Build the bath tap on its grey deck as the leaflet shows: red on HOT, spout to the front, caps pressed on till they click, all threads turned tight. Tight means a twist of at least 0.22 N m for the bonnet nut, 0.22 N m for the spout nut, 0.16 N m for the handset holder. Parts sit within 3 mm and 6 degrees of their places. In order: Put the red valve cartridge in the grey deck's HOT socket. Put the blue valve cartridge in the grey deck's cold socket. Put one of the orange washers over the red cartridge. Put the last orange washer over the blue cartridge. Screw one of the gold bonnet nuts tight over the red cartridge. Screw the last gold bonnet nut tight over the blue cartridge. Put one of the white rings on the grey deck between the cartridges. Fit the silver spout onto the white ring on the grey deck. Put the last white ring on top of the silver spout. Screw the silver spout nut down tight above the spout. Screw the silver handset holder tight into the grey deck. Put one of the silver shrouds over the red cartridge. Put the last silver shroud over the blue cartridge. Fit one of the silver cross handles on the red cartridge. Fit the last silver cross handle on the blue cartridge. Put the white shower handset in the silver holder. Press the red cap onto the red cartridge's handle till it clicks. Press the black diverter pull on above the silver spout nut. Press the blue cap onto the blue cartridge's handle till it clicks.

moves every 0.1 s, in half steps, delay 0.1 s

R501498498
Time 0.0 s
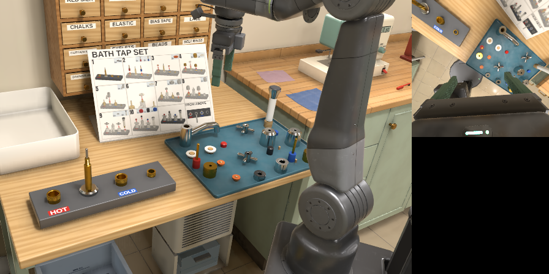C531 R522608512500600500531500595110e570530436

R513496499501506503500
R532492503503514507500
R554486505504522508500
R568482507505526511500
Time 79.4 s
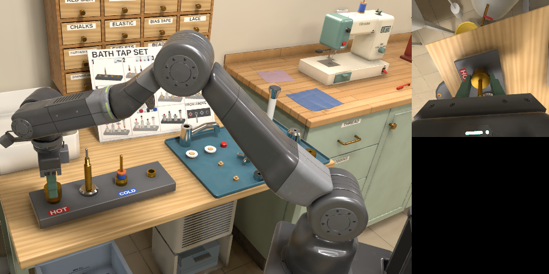C531 R421672459500600500475500597040e499570433

R504498501498604499500
R503498499498604499500
R504498498500604500500
R504498498500604500500
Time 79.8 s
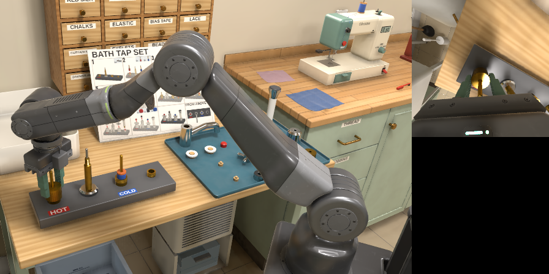C531 R421672460500600500551500586040e499570433

R504498498500604500500
R504498498500604500500
R504498498499604502500
R504498498499604502500
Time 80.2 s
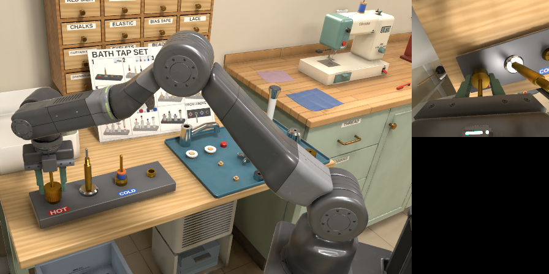C531 R421672460500600500594500533040e499570433

R503498499499604502500
R501498498499604502500
R501498498500604500500
R501498498500604500500
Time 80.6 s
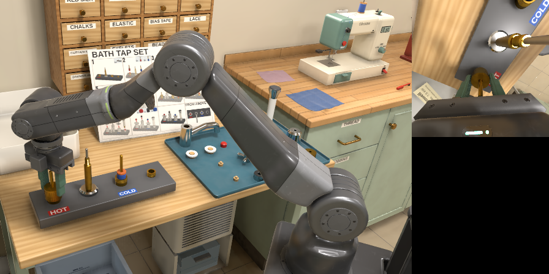C531 R421672460500600500585500447040e499570433

R501498498500582500500
R503498499500542500500
hold
hold
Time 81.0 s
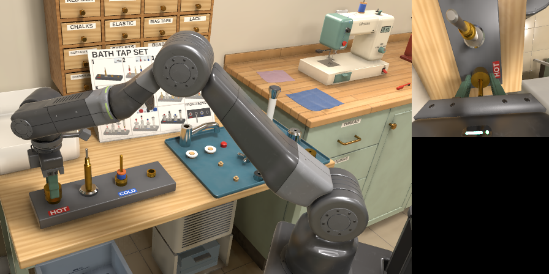C531 R421672459500600500545500411041e499570433

R503498499500502500514
hold
hold
hold
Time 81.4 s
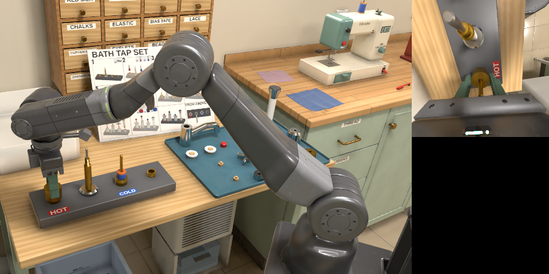C531 R421672459500600500544500410052e499570433

hold
hold
R502472501
R503440499
R506412502
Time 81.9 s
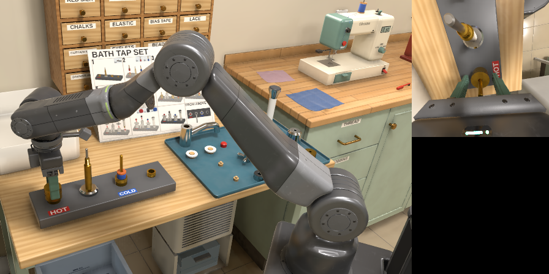C531 R421670459500600500543500410054e499569433

R514400505500496500500
R535404516500490500500
R555416525500486500500
R577440536500482500500
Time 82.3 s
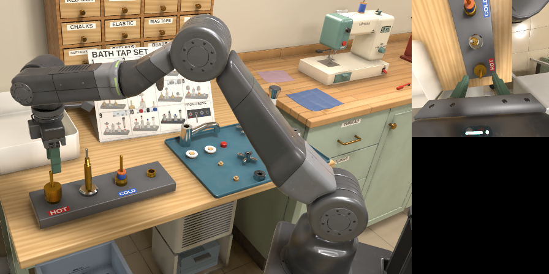C531 R425651461500600500546500411054e508560433

R591464540500476500500
R597484542500474500500
R599496543500476500500
R599508543501476498500
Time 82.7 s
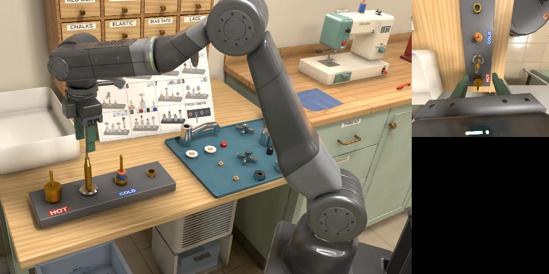C531 R443642469499600500561501420054e523548435

R599512543501474498500
R599514543498474499500
R599514543498476499500
R598516545501476498500
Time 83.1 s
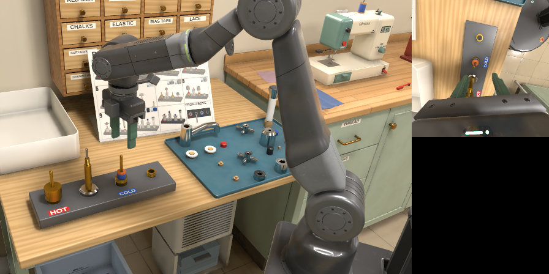C531 R462644478500600500573500432054e536541438

R598514545503474499500
R599514543500474500500
R600514541500476500500
R599516543501476498500
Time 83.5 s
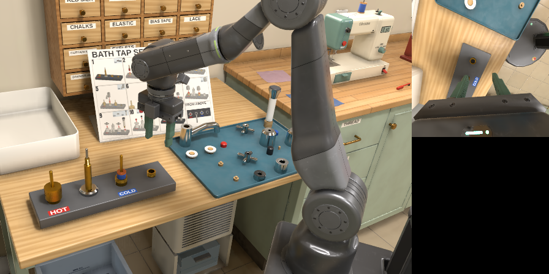C531 R486648489499600500586500449054e546537441

R597514542501474498500
R597514542501474498500
R597514542501476498500
R597516542500476500500
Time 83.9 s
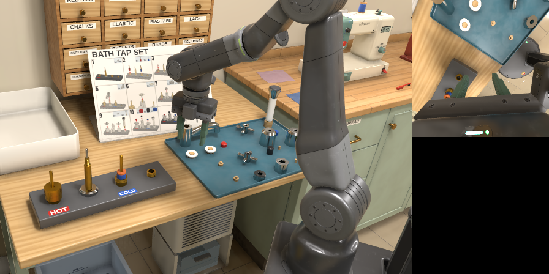C531 R508651499500600500594500467054e555535443

R598514545500474500500
R598514545501474498500
R597516542501474498500
R597516542501474498500
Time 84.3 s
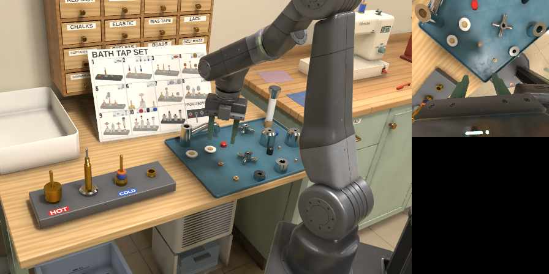C531 R530655508499600499599501486054e561534448

R598514545501476498500
R598514545501476498500
R596514544501474498500
R597516542501474498500
